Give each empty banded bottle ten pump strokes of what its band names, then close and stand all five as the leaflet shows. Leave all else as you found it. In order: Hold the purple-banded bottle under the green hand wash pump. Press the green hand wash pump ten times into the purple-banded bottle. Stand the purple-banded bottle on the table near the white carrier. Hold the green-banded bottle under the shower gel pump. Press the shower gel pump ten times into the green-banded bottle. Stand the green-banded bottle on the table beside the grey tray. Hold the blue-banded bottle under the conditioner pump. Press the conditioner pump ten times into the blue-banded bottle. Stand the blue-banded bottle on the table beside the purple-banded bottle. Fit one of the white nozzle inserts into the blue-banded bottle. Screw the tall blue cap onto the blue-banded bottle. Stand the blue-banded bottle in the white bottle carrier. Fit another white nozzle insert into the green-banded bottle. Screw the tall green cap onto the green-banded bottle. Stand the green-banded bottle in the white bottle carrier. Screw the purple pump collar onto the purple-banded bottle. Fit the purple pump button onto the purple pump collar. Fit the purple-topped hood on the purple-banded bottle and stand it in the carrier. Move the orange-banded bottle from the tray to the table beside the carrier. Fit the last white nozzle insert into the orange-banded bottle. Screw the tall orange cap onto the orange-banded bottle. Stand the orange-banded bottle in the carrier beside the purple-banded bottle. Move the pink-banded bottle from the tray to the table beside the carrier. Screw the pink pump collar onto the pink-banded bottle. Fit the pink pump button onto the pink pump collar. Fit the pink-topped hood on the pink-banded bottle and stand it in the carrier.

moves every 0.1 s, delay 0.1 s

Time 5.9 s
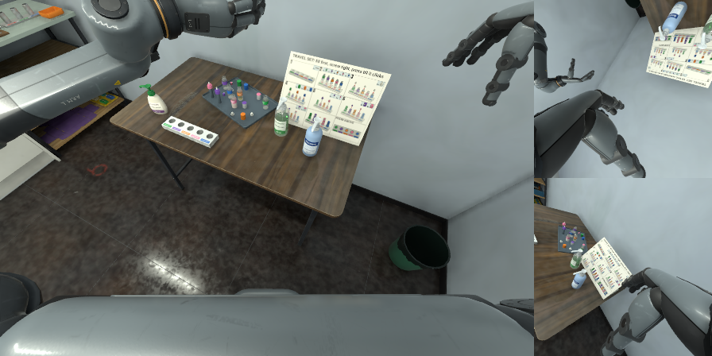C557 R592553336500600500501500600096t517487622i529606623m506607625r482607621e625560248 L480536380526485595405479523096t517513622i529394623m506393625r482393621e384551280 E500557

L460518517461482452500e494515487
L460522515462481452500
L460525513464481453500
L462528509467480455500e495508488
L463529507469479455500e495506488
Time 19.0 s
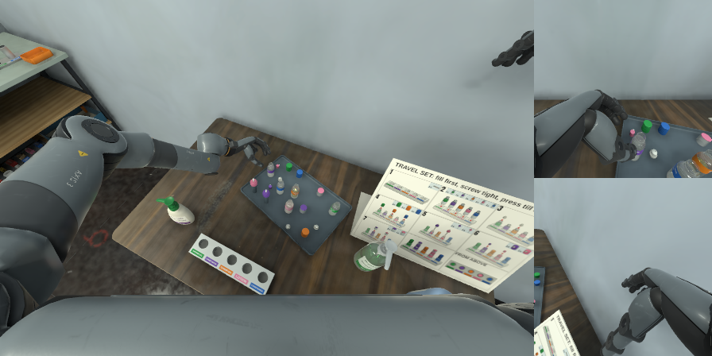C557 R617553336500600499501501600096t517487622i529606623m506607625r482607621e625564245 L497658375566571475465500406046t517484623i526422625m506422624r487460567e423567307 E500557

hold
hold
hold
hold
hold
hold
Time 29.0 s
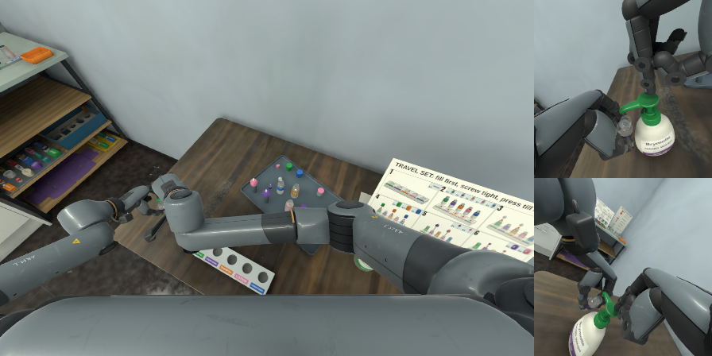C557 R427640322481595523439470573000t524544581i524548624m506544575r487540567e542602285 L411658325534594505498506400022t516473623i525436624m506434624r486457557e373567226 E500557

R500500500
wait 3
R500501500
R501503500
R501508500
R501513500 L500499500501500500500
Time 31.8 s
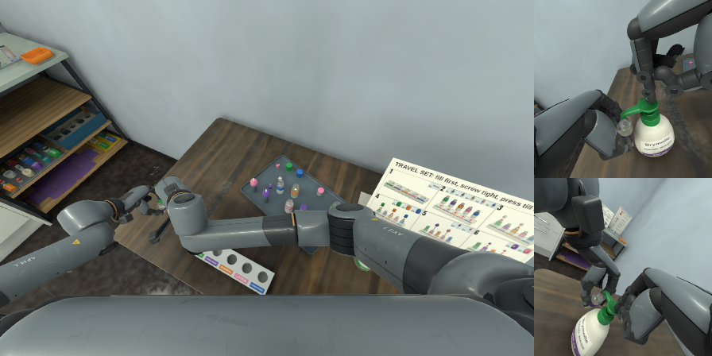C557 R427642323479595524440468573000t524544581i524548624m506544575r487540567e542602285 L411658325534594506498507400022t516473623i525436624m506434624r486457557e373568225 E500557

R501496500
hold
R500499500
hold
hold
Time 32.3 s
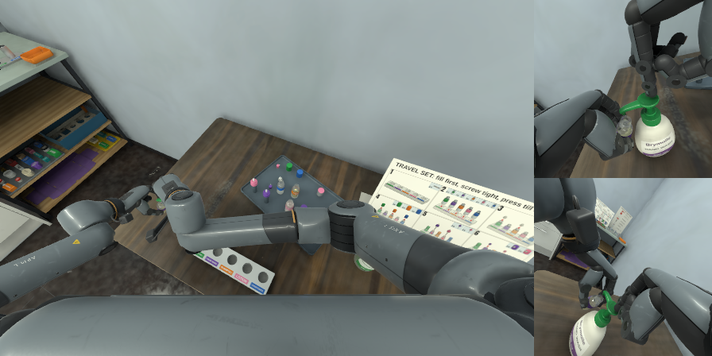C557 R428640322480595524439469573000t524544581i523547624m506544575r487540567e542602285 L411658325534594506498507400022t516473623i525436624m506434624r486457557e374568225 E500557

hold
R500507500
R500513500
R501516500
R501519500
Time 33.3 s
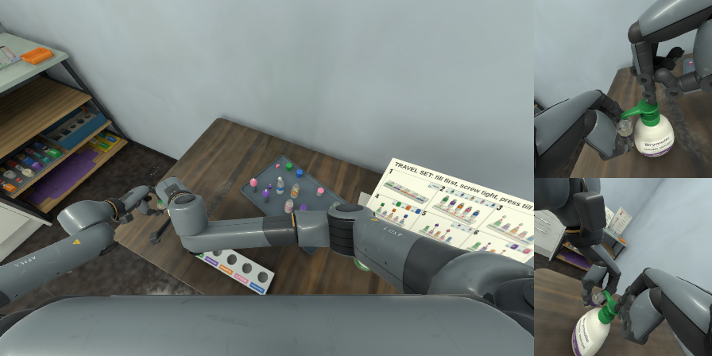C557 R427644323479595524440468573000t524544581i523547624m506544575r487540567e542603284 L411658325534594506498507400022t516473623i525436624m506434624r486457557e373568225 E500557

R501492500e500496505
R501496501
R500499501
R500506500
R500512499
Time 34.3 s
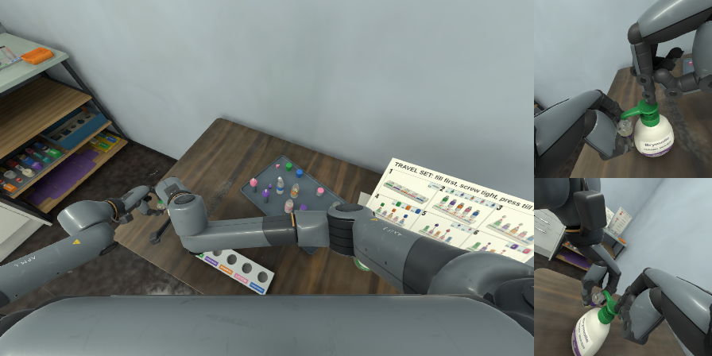C557 R427644323479595524440468573000t524544581i524548624m506544575r487540567e542603284 L411658325534594506498507400022t516473623i525436624m506434624r486457557e373568225 E500557

R500498501
R500493500
R500492500
R500496500
R500499500
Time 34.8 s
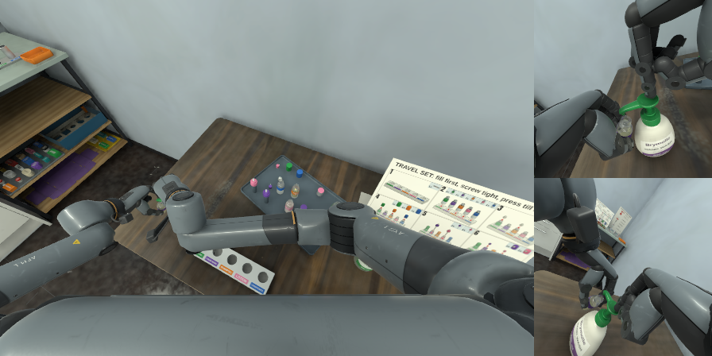C557 R427641322480595523439469573000t524544581i524547624m506544575r487540567e542602285 L411658325534594506498507400022t516473623i525436624m506434624r486457557e374568225 E500557

R500505500e500499501
R501512500
R501517500 L500500500
R501519500
R500516501
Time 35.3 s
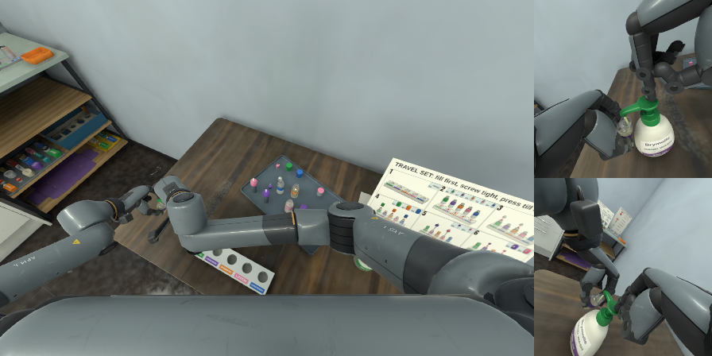C557 R427642323479595524440468573000t524544581i524547624m506544575r487540567e542602285 L411658325534594506498507400022t516473623i525436624m506434624r486457557e373568225 E500557

R500511501
R501504501
R501498501
R501493501
R501492501
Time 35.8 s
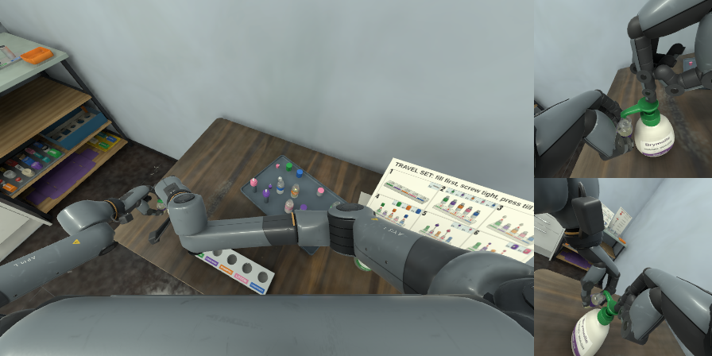C557 R427642322479595524440468573000t524544581i524547624m506544575r487540567e542603284 L411658325534594506498507400022t516473623i525436624m506434624r486457557e373568225 E500557

R500496501e500496504
R500499500
R501506500
R500512500
R500516499
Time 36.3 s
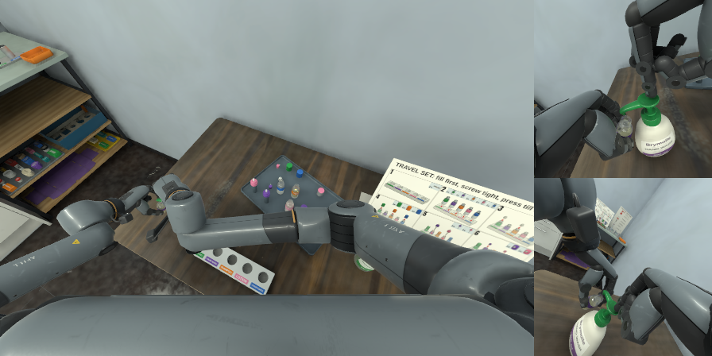C557 R427641322480595524439469573000t524544581i523547624m506544575r487540567e542602285 L411658325534594506498507400022t516473623i525436624m506434624r486457557e374567225 E500557

R501519500
R500516501
R500511500
R500504500
R500498500
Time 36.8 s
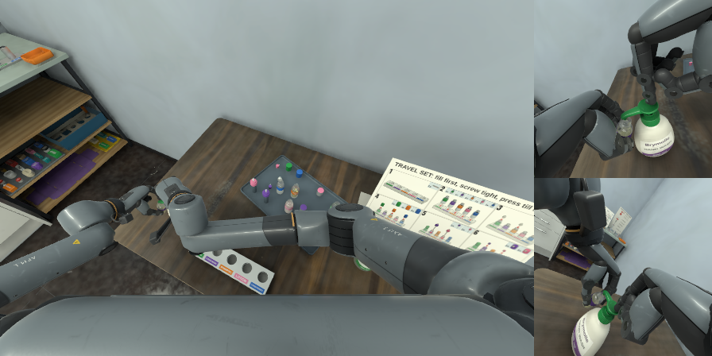C557 R427644323479595524440468573000t524544581i523547624m506544575r487540567e542603284 L411658325534594506498507400022t516473623i525436624m506434624r486457557e373568225 E500557

R500493500
R500492500
R500495501
hold
hold
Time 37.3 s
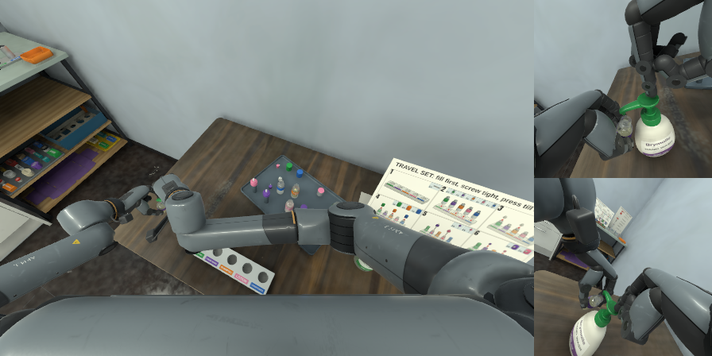C557 R428640322480595524439469573000t524544581i523547624m506544575r487540567e542602285 L411658325534594506498507400022t516473623i525436624m506434624r486457557e374567225 E500557

hold
hold
hold
R500507500e500499501
R500514500
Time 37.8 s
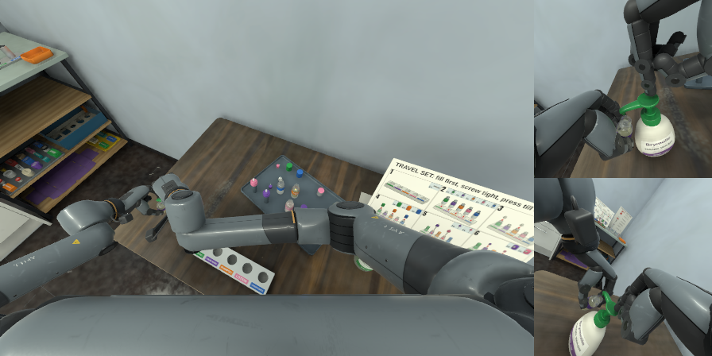C557 R427640322480595524439469573000t524544581i523547624m506544575r487540567e542602285 L411658325534594506498507400022t516473623i525436624m506434624r486457557e374567225 E500557

R501516500
R501519500
R501516500
R501511500
R501504501
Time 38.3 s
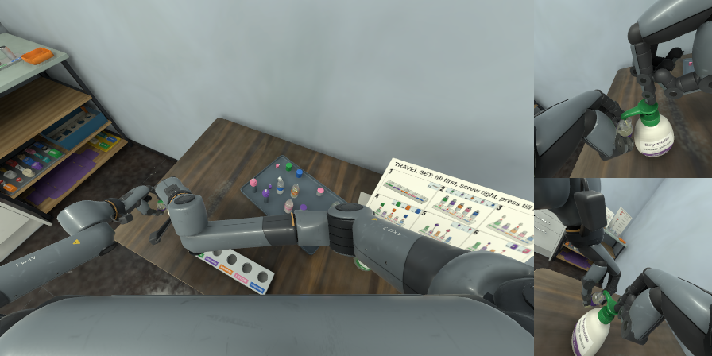C557 R427644323479595524440468573000t524544581i524548624m506544575r487540567e542603284 L411658325534594506498507400022t516473623i525436624m506434624r486457557e373568226 E500557

R500498501
R500493501
R501492500
R501496500
R500499501
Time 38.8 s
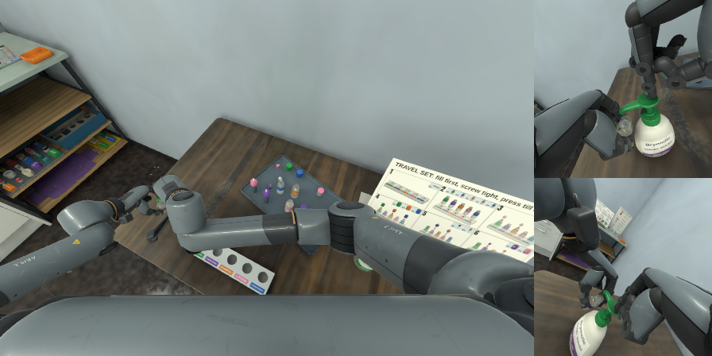C557 R428641322480595523439469573000t524544581i524547624m506544575r487540567e542602285 L411658325534594506498507400022t516473623i525436624m506434624r486457557e374567225 E500557

R500506500
R500512500
R500516500e499501498
R500519500e499501499
R500516500
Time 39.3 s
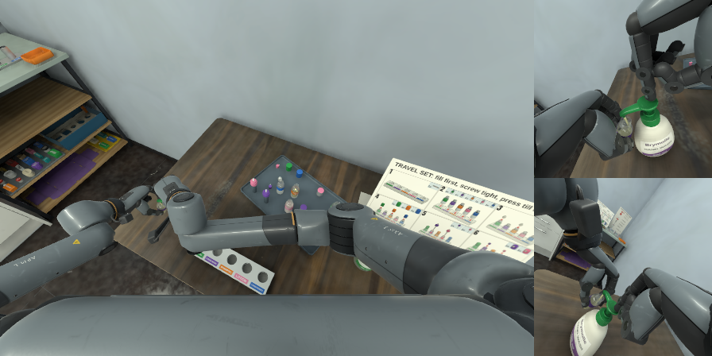C557 R427643323480595524440468573000t524544581i523547624m506544575r487540567e542602285 L411658325534594506498507400022t516473623i525436624m506434624r486457557e373568225 E500557

R500511500
R501504500
R501498500
R500493501
R500492501
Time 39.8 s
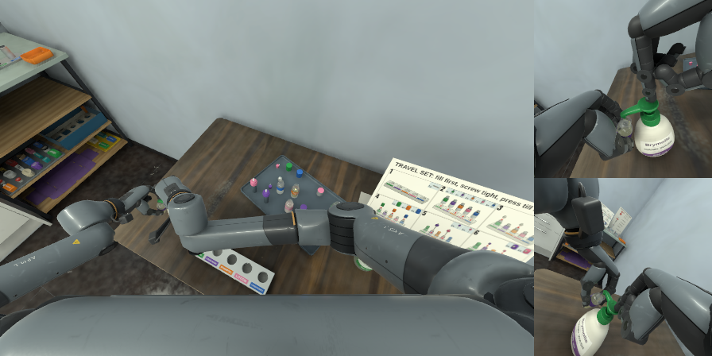C557 R427642322479595524440468573000t524544581i524548624m506544575r487540567e542602285 L411658325534594506498507400022t516473623i525436624m506434624r486457557e373568225 E500557

R500496500
R500499500
R500506500
R501512500
R501516499
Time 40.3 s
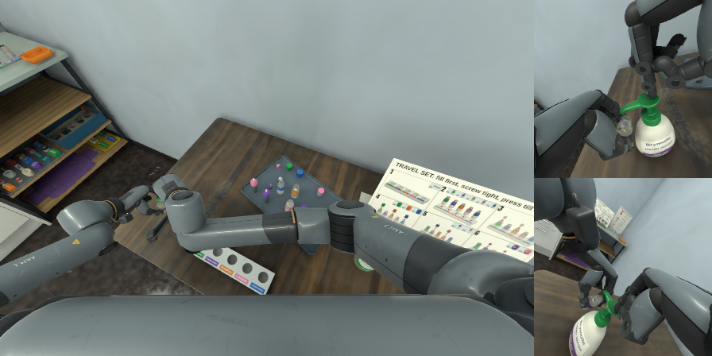C557 R427641323480595524439469573000t524544581i523547624m506544575r487540567e542602285 L411658325534594506498507400022t516473623i525436624m506434624r486457557e374567225 E500557

R501519500
R500516500
R500511500
R500504501
R500498501 Lt503481495i499511497m500510496
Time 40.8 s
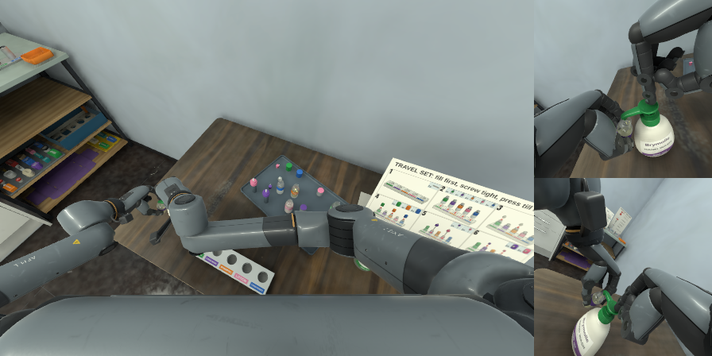C557 R427644323479595524440468573000t524544581i524548624m506544575r487540567e542603284 L411658325534594506498507400022t516473623i525436624m506434624r486457557e373568225 E500557

R500493500e500496505
R501492500e501495505 Lt502479494m500509497
R501495500i500498499
R500499500i500499500
R500506500i500499500
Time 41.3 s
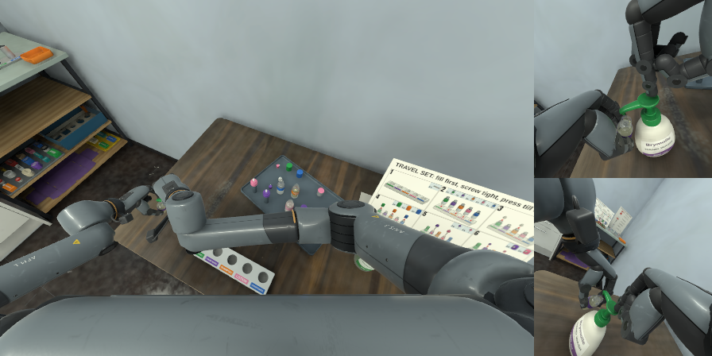C557 R428640322480595524439469573000t524544581i523547624m506544575r487540567e543602285 L411658325534594506498507400022t516473623i525437625m506434624r486457557e374568225 E500557

R500512500i500501500
R500516500
R500519501
R500516501
R500511501
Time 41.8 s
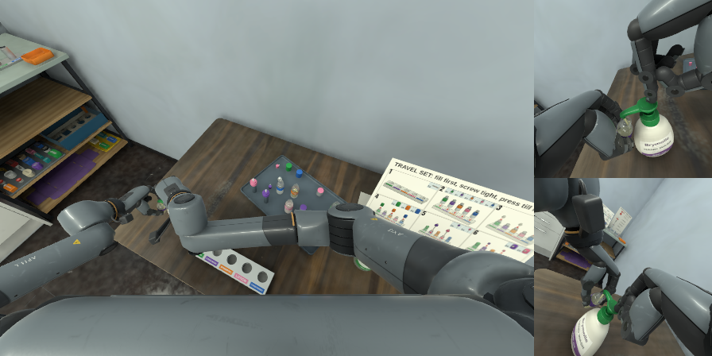C557 R427644323479595524440468573000t523543581i523546623m506544575r487540567e541603284 L411658325534594506498507400022t516473623i525437625m506434624r486457557e373568226 E500557

R500503501
R500497501
R500493501i500501501
R500492501
R500495500i500502501
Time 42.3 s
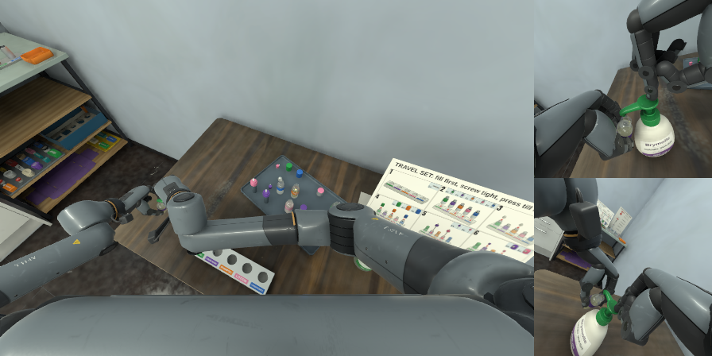C557 R427641322480595524439469573000t523543581i523547624m506544575r487540567e542602284 L411658325534594506498507400022t516473623i525437625m506434624r486457557e374568225 E500557

Ri500501500e500497504
Ri500499500
hold
hold
hold
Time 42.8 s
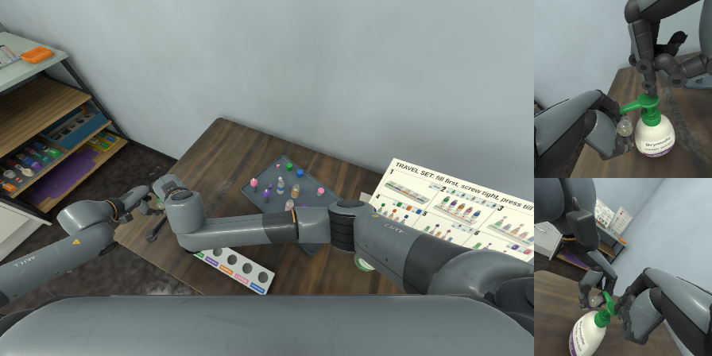C557 R427640322480595524439469573000t524544581i524548624m506544575r487540567e542601285 L411658325534594506498507400022t516473623i525437625m506434624r486457557e374567225 E500557

R500496500
R500490500 L499501500
R501483500 L492503501
R500480500 L485505502
R500483500 L483504503
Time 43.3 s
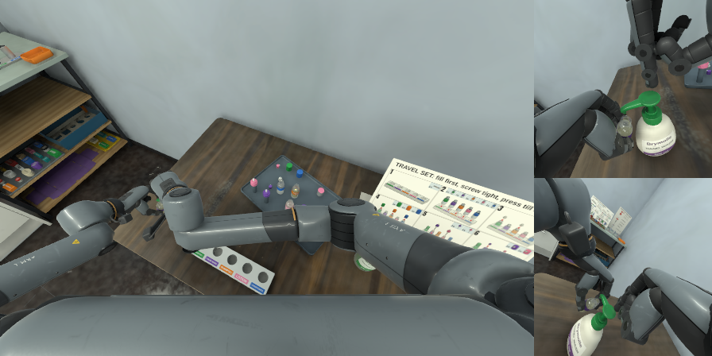C557 R428636322480595524439469573000t524544581i523547624m506544575r487540567e543601286 L410659325534594506498507400022t516473623i525437625m506434624r486457557e373567226 E500557

R501488500 L484501503
R506494500 L491494502
R514498500 L498488500
R527499499e526502502 L502491499
R538500500e537502501 L502496500
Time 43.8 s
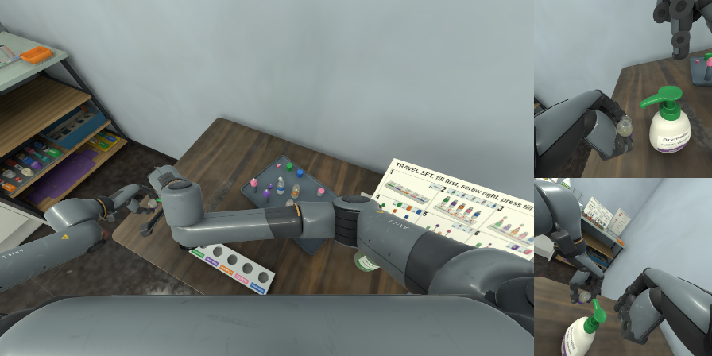C557 R431630322480595524439469573000t524544581i523547624m506544575r487540567e546600287 L404657326534594506498507400022t516473623i525437625m506434624r486457557e372561229 E500557

R542501500e541503498
R540501500e539502496
R530500500e530500496
R518500500e518499497
R508500500
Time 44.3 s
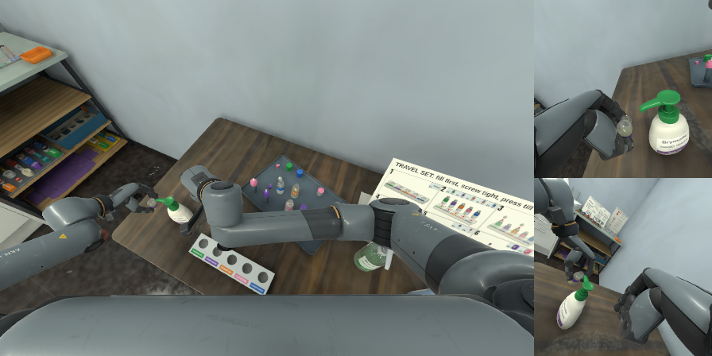C557 R450630322480595524439469573000t524544581i523547624m506544575r487540567e565601286 L404656326534594506498507400022t516473623i525437625m506434624r486457557e372561229 E500557

hold
hold
hold
hold
B495500502
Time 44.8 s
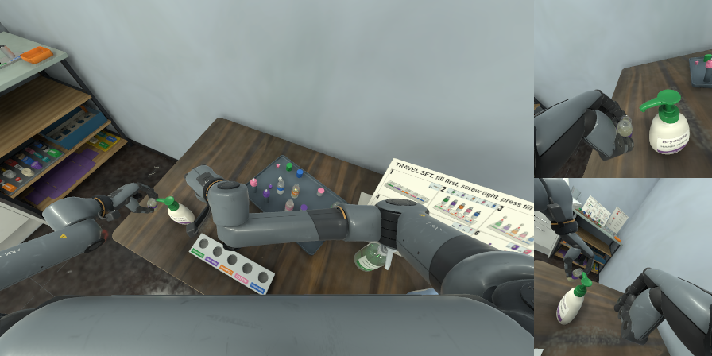C557 R452630322480595524439469573000t524544581i523547624m506544575r487540567e567601286 L404656326534594506498507400022t516473623i525437625m506434624r486457557e372561229 E500557

B487500506
B478500511
L500498496 B469500516
B461499520
B453499523
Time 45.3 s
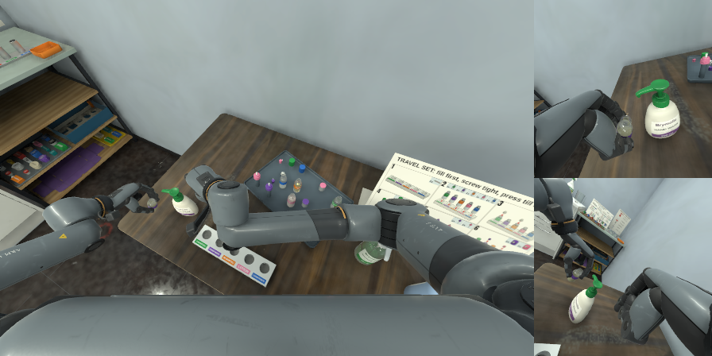C557 R452630322480595523439470573000t524544581i523547624m506544575r487540567e567601285 L404656326534594505498506400022t516473623i525437625m506434624r486457557e372560228 E500557

R500499498 B447499525
L500499499 B442499526
L500499498 B438498529
B435498530
B432498530
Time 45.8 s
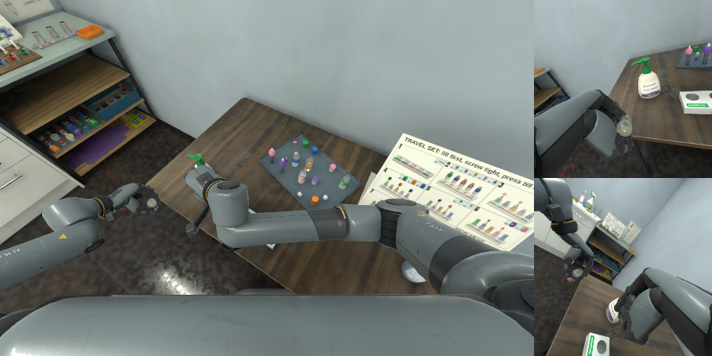C557 R452630322480595523439469573000t524544581i523547624m506544575r487540567e567601285 L404656326534594506498507400022t516473623i525437625m506434624r486457557e372561229 E500557

B433498529
B433498530
B435498530
B437498528
B443498525
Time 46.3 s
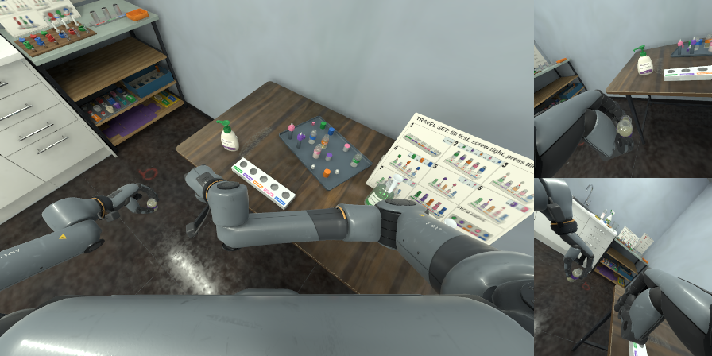C557 R452630322480595524439469573000t524544581i523547624m506544575r487540567e567601286 L404656326534594506498507400022t516473623i525437625m506434624r486457557e372561229 E500557

B448499522
B455499519
B462499517
L501500503 B470499514
B479500509
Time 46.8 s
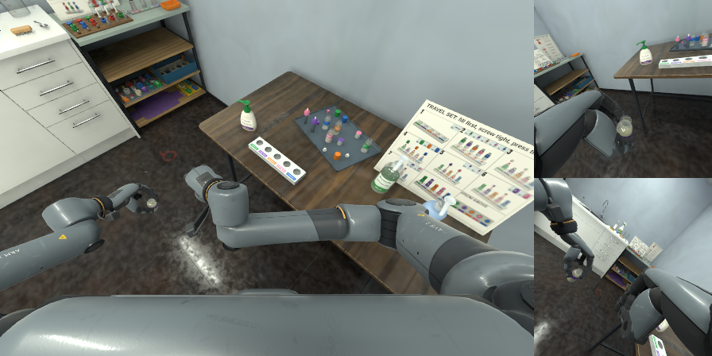C557 R452630322480595524439469573000t524544581i523547624m506544575r487540567e567601286 L404656326534594506498507400022t516473623i525437625m506434624r486457557e372561229 E500557

B489500503
L501501502499501500500 B495500499
B494500491
B488500478
R501499498 B481500463
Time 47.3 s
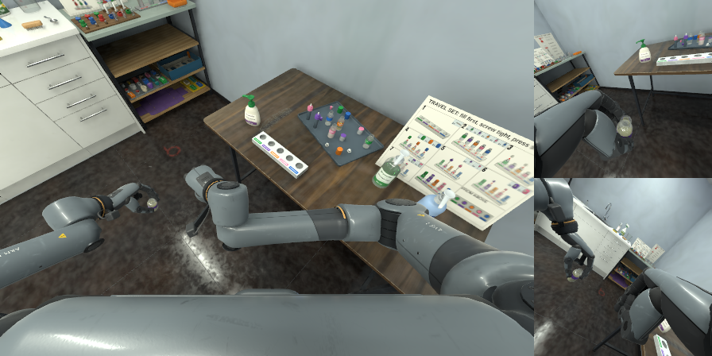C557 R452630322481595523439470574000t524544581i523547624m506544575r487540567e567601285 L404656326534594505497506400022t516473623i525437625m506434624r486457557e372560229 E500557

L501498497 B473501450
R502498498 L502498499 B468502440
B464502433
B461502429
R500500500 B459503425
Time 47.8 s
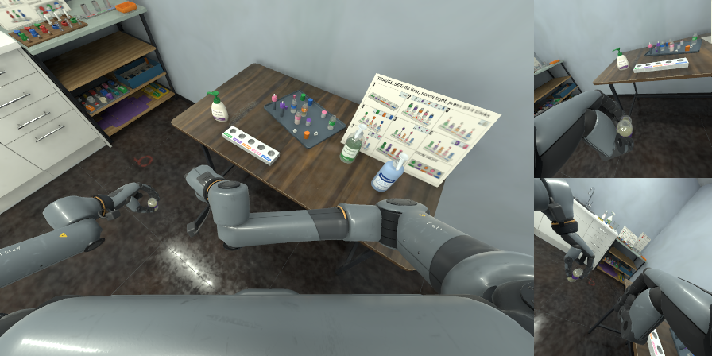C557 R453630322480595524439469573000t524544581i523547624m506544575r487540567e567601286 L404656327534594505497506400022t516473623i525437625m506434624r486457557e371560230 E500557

B459503424
B460503427
B463503434
B467502442
B472502452
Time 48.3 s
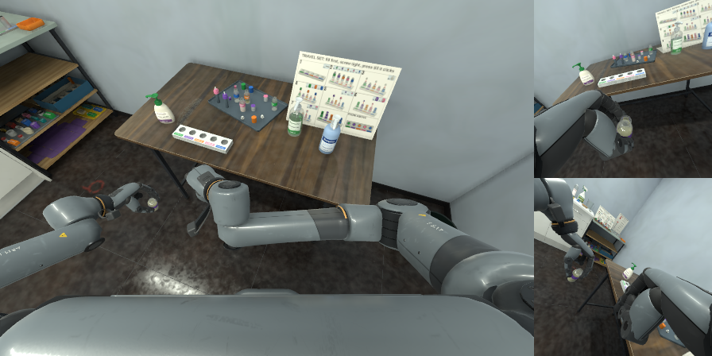C557 R453630322480595524439469573000t524544581i523547624m506544575r487540567e567601286 L404656327534594505497506400022t516473623i525437625m506434624r486457557e371560230 E500557

R498501500 B478501463
B485501474
L499501500 B493501487
R499500501 B501501497
B511501501
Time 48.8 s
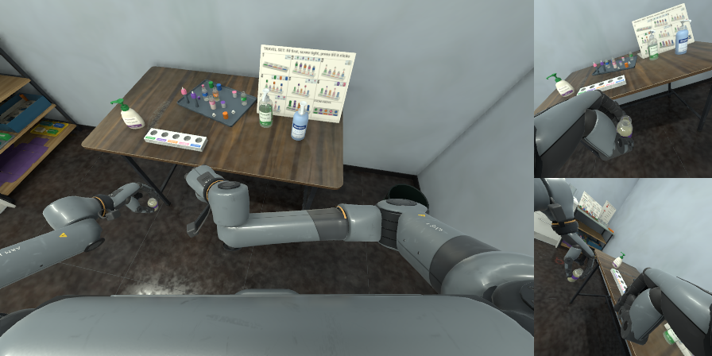C557 R453630322480595524439469573000t524544581i523547624m506544575r487540567e567601286 L404656327534594505497506400022t516473623i525437625m506434624r486457557e371560231 E500557

R499501502 B521501500
B531500498
B540500497
B547500497
B554500498
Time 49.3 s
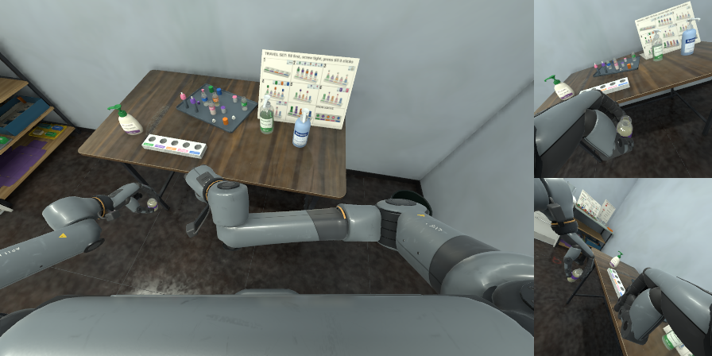C557 R452630322481595524439469573000t524544581i523547624m506544575r487540567e567601286 L404656327534594505497507400022t516473623i525437625m506434624r486457557e372560230 E500557

B560500498
B564500499
L500500501 B566500500
B567500500
L500500500 B565500500
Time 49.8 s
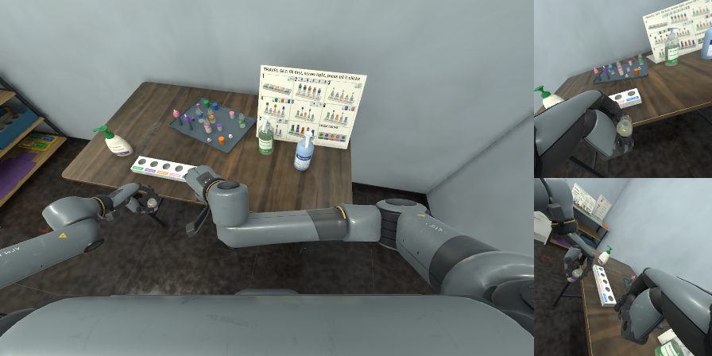C557 R452630322480595524439469573000t524544581i523547624m506544575r487540567e567601286 L404656326534594505497506400022t516473623i525437625m506434624r486457557e372560230 E500557

B562500500
B557500500
B552500500
B545500501
B537500501
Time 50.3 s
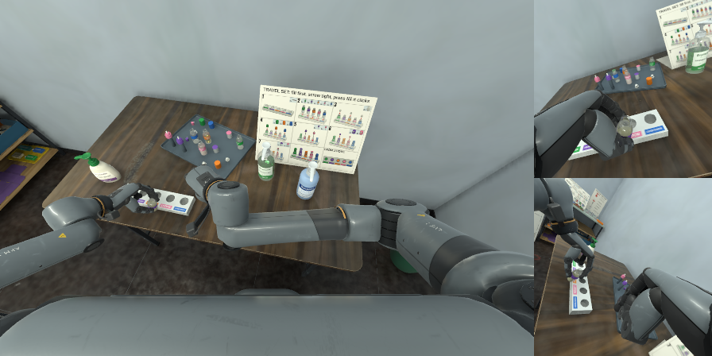C557 R452630322480595523439470573000t524544581i523547624m506544575r487540567e567601285 L404656326534594505497506400022t516473623i525437625m506434624r486457557e372560229 E500557

B528500500
B518500500
hold
hold
hold
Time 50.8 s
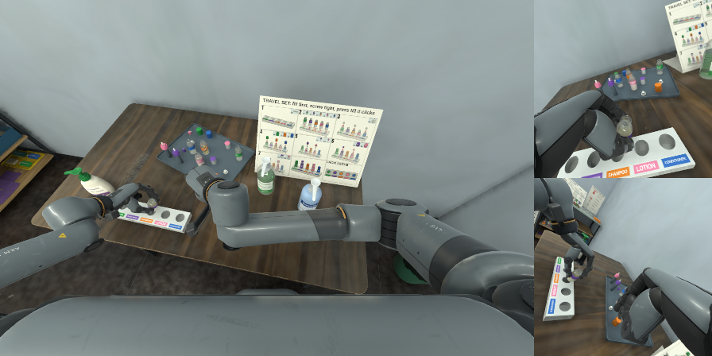C557 R452630322480595523439470574000t524544581i523547624m506544575r487540567e567601285 L404656326534594505497506400022t516473623i525437625m506434624r486457557e372559229 E500557

hold
hold
hold
hold
hold
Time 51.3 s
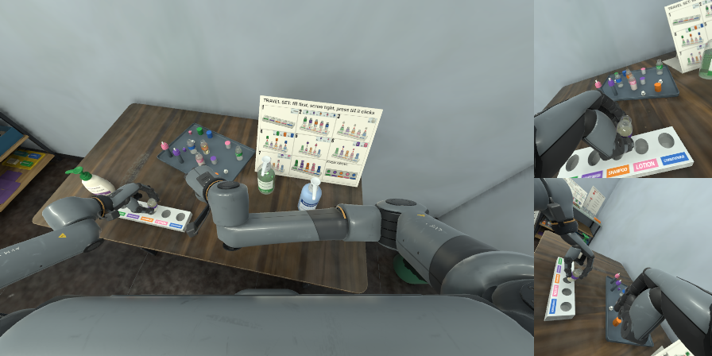C557 R452630322480595523439469573000t524544581i523547624m506544575r487540567e567601285 L404656326534594505497506400022t516473623i525437625m506434624r486457557e372560229 E500557

L508501498500500498500
L517503496499500496500
L531506493499500494500
L545508490498500491500
L554509488498499488500
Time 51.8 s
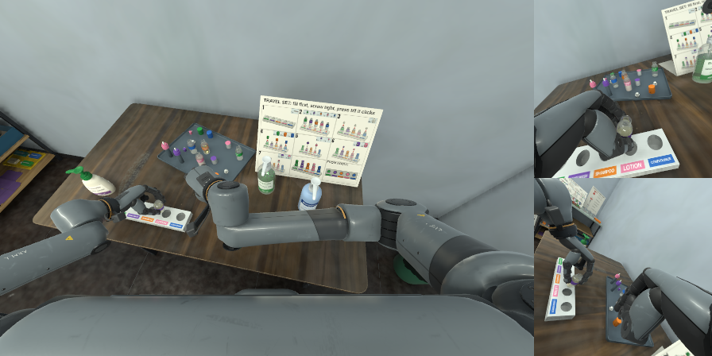C557 R452630322480595524439469573000t524544581i523547624m506544575r487540567e567601285 L412658324539592504498505400022t516473623i525437625m506434624r486457557e373564228 E500557

L559510487498499487500
L557510487498500488500
L553510488498500488500
L540509491498500491500
L526508494499500494500
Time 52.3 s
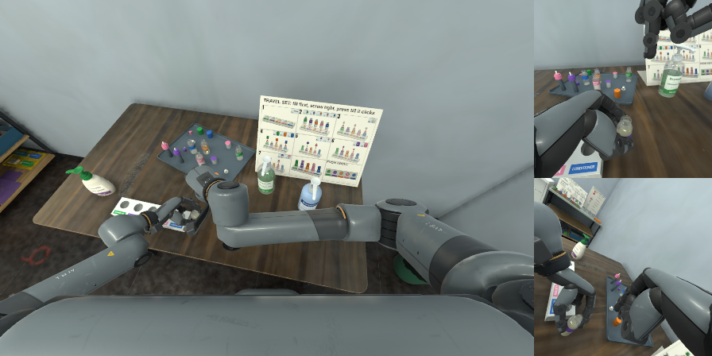C557 R452630322480595524439469573000t524544581i523547624m506544575r487540567e567601286 L442663317559581501499501400022t516473623i525437625m506434624r486457557e380582222 E500557

L513510497499500496500
L504513499499500497500
L500512500
L500509500
L500505499
